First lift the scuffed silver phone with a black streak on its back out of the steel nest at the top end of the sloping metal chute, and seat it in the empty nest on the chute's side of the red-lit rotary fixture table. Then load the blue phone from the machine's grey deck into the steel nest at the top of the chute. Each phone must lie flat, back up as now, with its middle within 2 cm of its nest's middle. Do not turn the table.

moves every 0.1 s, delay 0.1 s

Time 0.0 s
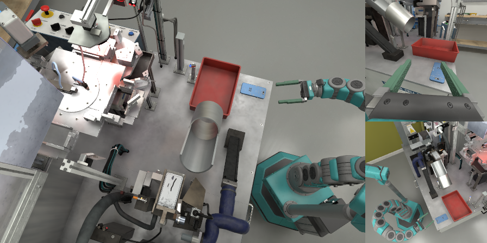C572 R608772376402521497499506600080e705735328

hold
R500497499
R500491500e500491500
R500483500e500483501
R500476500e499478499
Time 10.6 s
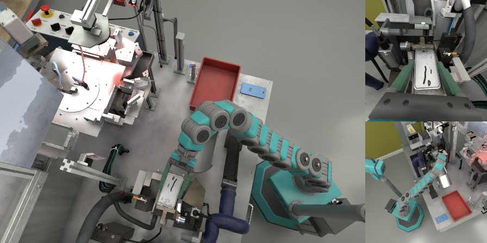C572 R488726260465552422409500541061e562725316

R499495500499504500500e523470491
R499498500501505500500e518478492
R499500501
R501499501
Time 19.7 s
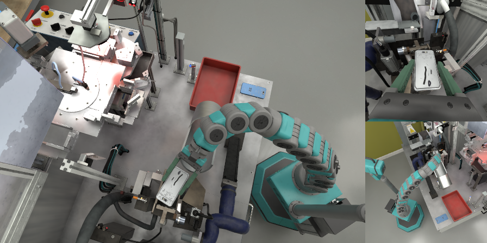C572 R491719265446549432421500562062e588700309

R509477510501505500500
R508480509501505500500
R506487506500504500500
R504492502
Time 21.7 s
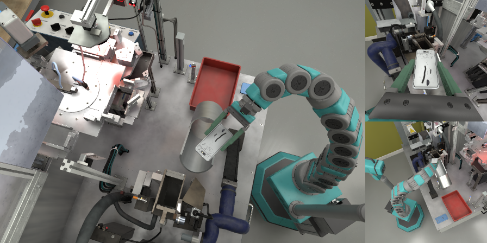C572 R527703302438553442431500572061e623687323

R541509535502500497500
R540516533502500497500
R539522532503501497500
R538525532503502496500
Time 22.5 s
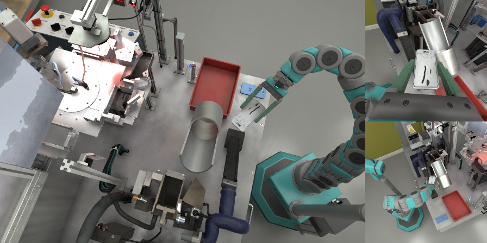C572 R560719331441560447433500575061e650688334

R537528529504500496500
R534532526504498495500
R531536523504496495500
R528542519505493495500
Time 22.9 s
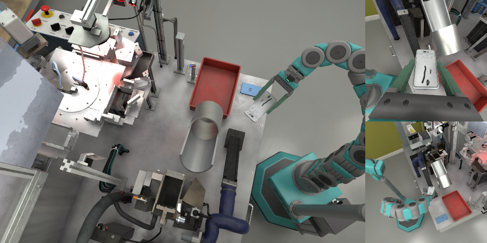C572 R576732344443565450433500575061e659691338

R525546516506490495500
R522547513506488494500
R519546511506487494500
R516542509506486495500
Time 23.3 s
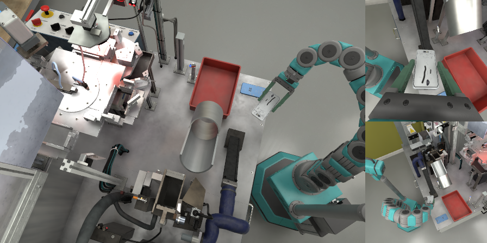C572 R586751351455573448424499565061e659696344

R513537506507486496500
R509532503507485497500
R506528502506483497500
R504526501505483497500
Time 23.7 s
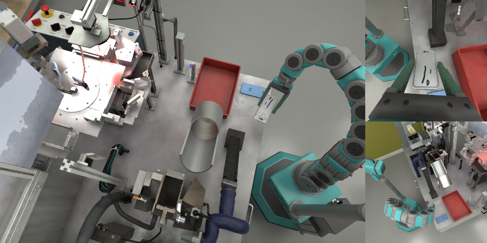C572 R592770354473580447410499543061e650701350

R503524500505483498500
R503521500504482499500
R503519500504482499500
R502518500503483499500
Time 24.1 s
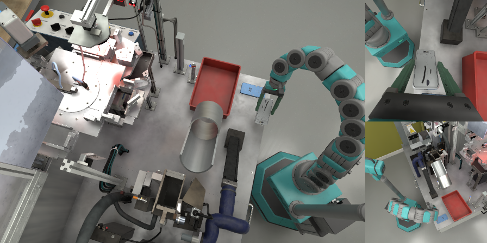C572 R593780354488584447402500521061e642703351

R502517499503483500500
R502516500502484500500
R502514500502486500500
R502514500501488500500
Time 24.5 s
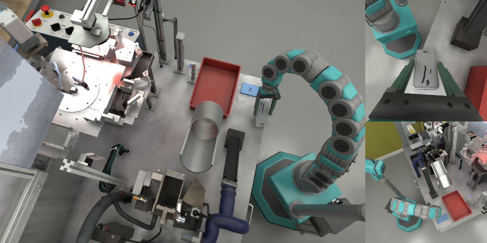C572 R594788354502586449400500495061e633705352

R501513499501490500500
R501513500501493500500e493507503
R501511500501495500500
R501508500
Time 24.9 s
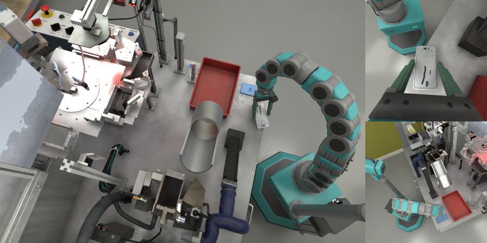C572 R594794354510586451402500480061e628708353

R501505499
R502503499
hold
R501500500
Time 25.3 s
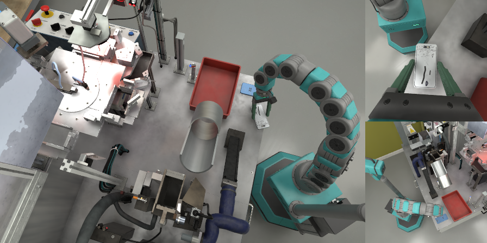C572 R594797354511587451402500478061e627709353

hold
hold
R501500500500500501513
hold
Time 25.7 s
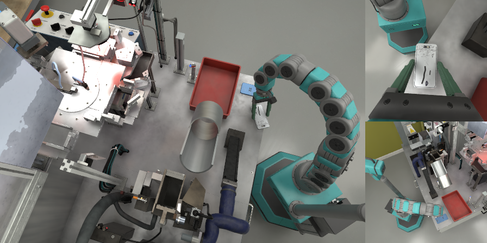C572 R594797354512587451402501478061e627709353

hold
hold
R501499499
hold
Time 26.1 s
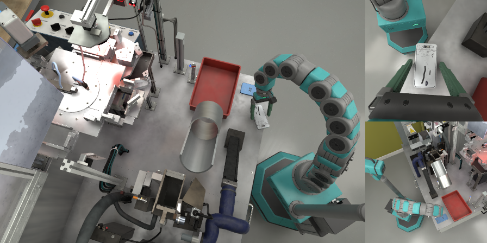C572 R594797355511587451402500478074e627710354

R501498500
R501496500
R501493500
R501490499500501500500
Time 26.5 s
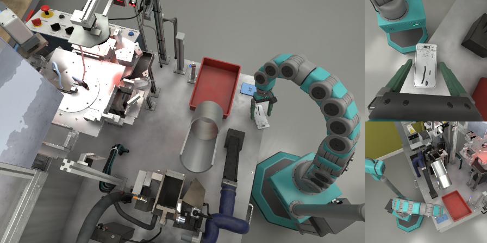C572 R594797355511587451402500478074e628709353

R501488499500502500500
R500487500500502500500
R500489500
R500492500500501500500
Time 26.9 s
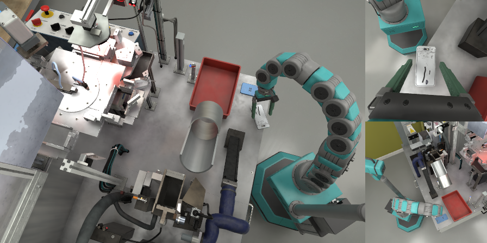C572 R594792354510587451402500480074e628707352

R501495500
R501497500
hold
hold
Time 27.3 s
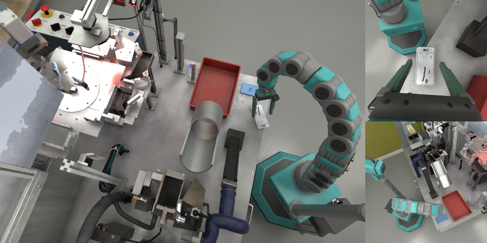C572 R594790354510587451402500481074e629706352

hold
R503499498500501503466
R505499496500501506500
R508498492500502510500
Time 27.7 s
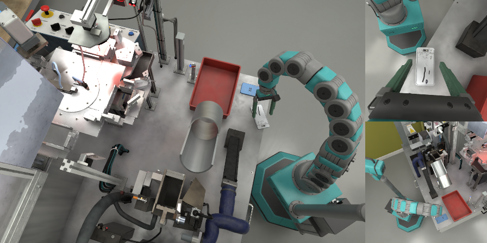C572 R595790354507587451402498482074e630706352

R510498489500503514500
R512497487500504516500
R512496487501504518500
R512497488501504518500
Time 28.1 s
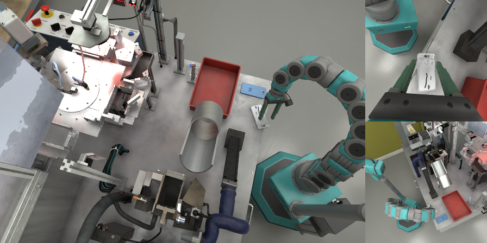C572 R599789349486586451404477486050e649705349

R512497488500503518480
R510498492500503518500
R509500495500504518500
R508502499500504517500
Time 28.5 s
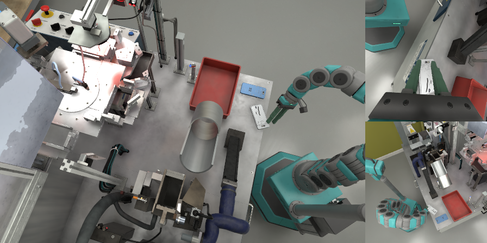C572 R603789345461579453413452491026e674710345

R508503501500504517500
R507504502500504518500e539527492
R507503502501503518500e534525491
R508503503501503517500e533527491
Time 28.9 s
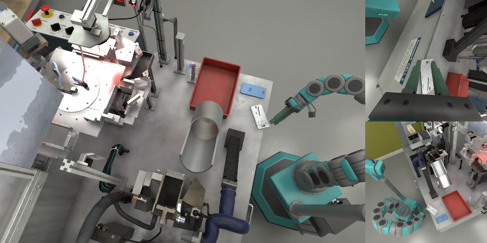C572 R606791345436564457431428496026e697726341

R508503501500503517500e531528492
R508503503500504517500e530529492
R507503503500504517497e528531493
R507504502501503517497e526533495
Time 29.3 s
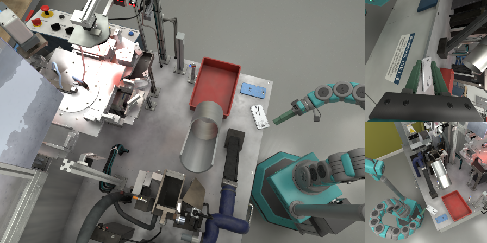C572 R609792346421547461449414499026e707735338

R504505500501503517500e522531498
R501507500500503517500e518531503
R499508501500503516500e516534505
R498507499500503516500e514534507
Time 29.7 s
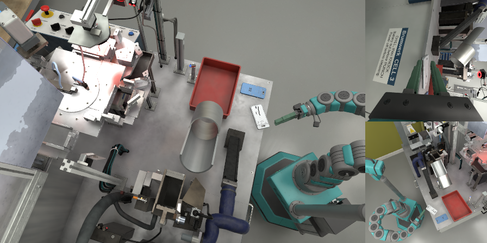C572 R610795346409524466474403500023e718750338

R498506498500503516500e506518517
R498504496500501512500e492492526
R497504498501501506500e479475530
R495503499501501504500e471472530
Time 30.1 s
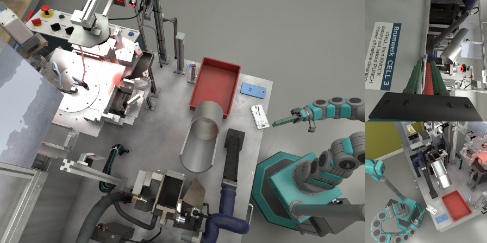C572 R609797345405504469495400501023e720758344

R494502498500500504500e465476530
R493501497500500503500e457476528
R491500498e450476524
R490500499500500501500e449480519
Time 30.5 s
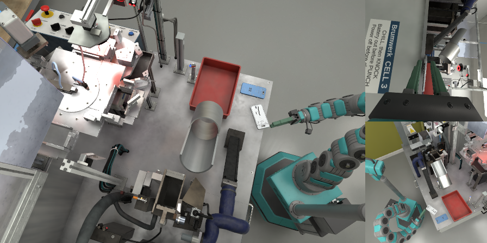C572 R607798344405500470500400501023e705747356

R491500499e450486514
R493500499501500501500e462492509
R495499499e474496505
Re487499503
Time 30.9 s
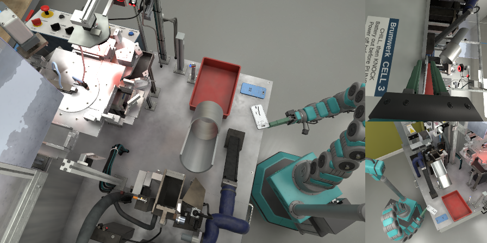C572 R603799344404500471500400499023e682739362

R500499499
hold
R500499499499500500477
hold
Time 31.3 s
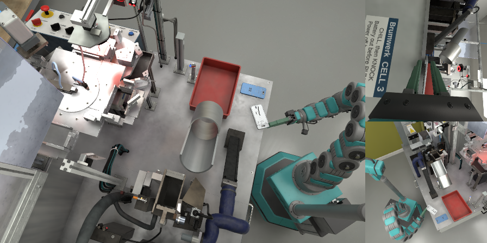C572 R603799344404500471500400500023e682739363

hold
hold
hold
hold
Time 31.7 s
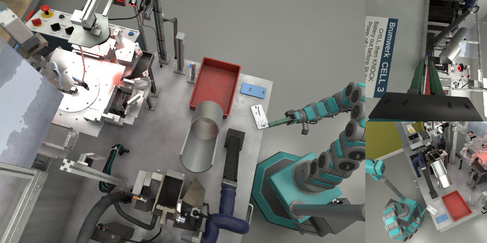C572 R603798344404500471500400501009e682739363

hold
hold
hold
hold
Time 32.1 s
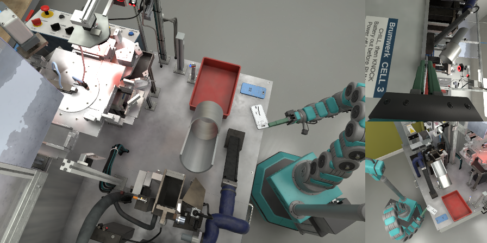C572 R603798344404500471500400500007e682739363

hold
hold
R500500499e496500501
Re495500501
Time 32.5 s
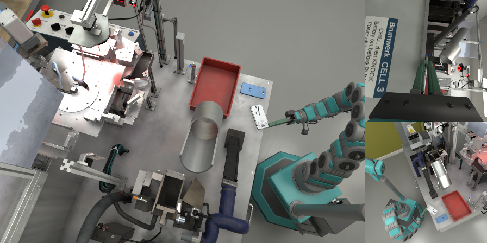C572 R603798344404500471500400500007e682739363

hold
R500500500
hold
hold
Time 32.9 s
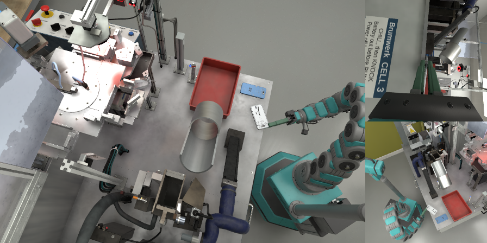C572 R603798344404499471500400500007e680739363

R499497500
R499493500
R497484501501501500500
R494476503e508481481
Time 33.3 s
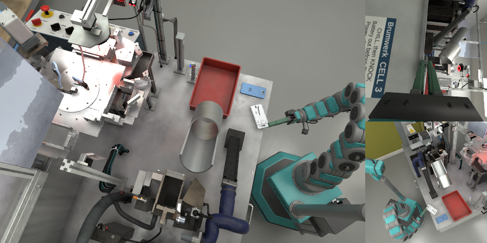C572 R602796344404500471500400500007e680738362

R490466503500501501500e506475475
R486456505500502501500e494467467
R482451504500503501500e487464462
R480449504500504501500e487467460
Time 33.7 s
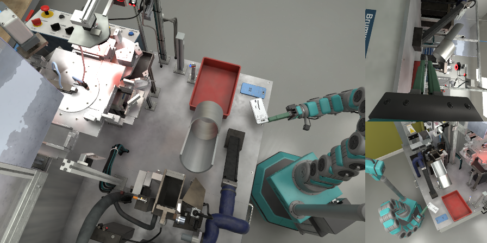C572 R597780346404501473499400500007e679726350

R478449502500504501500e489470458
R475450500500505501500e491475457
R472452497500507502500e494479455
R471452494499507502500e496482455
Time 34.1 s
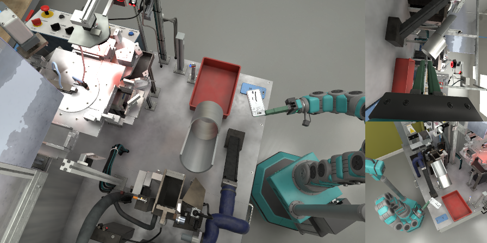C572 R586759347402501479499400500007e674712331

R470454493499507501500e498484456
R469453493500508501500e500486459
R470454493500508500500
R470454492500508500500
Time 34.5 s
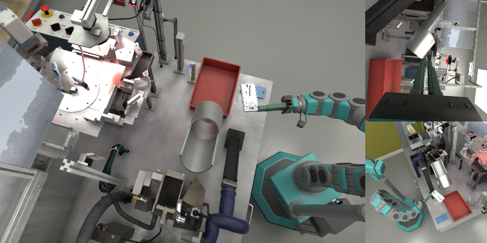C572 R573738343401500489500400500007e672704313

R469456493500509501500e501490475
R470458493500509501500e488487471
R468463492500508500500e476486470
R465467492501507501500e478489479
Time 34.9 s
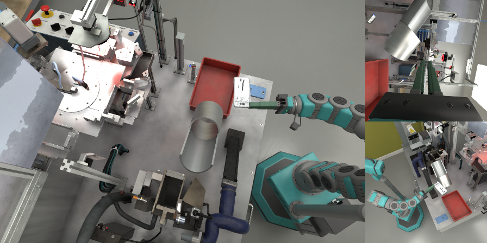C572 R559720340400501500499400501007e670698301

R462470491501506501500e482491490
R459475490500506501500e479492494
R456477489500506501500e473493493
R454477489500506501500
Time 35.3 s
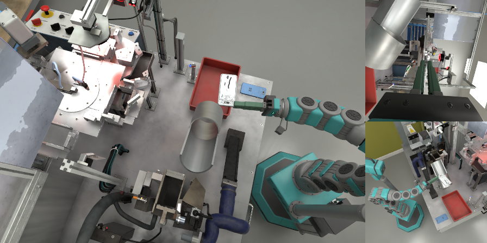C572 R541708335400500508500400500007e661694295

R453478488500506501500
R452476487501506501500
R451478486501506501500
R450479486500505501500
